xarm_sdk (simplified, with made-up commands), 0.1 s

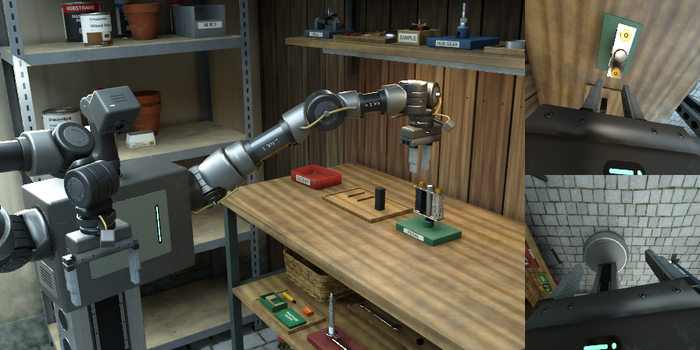R 351 -164 155, 0 0 -100, 0 -100 0, 110. L 389 783 189, 0 0 -100, -19 -98 0, 34. Base. Camera 1298 -552 679, -73 61 -30, 65 76 -4
right.set_servo_cartesian([351.1, -163.7, 155.3, -179.9, -0.1, 0.0])
right.set_gripper_position(850)
left.set_servo_cartesian([389.3, 783.1, 189.1, -180.0, 0.1, -10.9])
left.set_gripper_position(263)
base.move(0.0, 0.0, 0.0)

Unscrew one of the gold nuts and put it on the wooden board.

right.set_servo_cartesian([351.0, -163.6, 155.3, -179.9, -0.1, 0.0])
left.set_servo_cartesian([395.5, 780.4, 187.3, -180.0, 0.0, -10.8])
